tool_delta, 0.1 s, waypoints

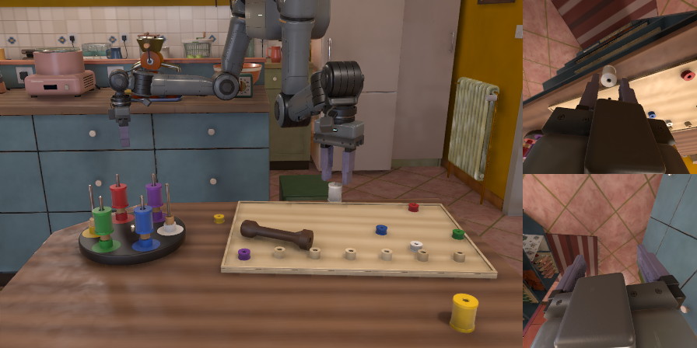R -483 410 1628, 0 100 0, -28 0 96, 94. L 161 328 973, 0 100 0, 81 0 -58, 38. Base. Camera 1247, 0 31 95, 100 1 0

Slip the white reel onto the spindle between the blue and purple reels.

R502500500 L498498513500500500500 B500500500
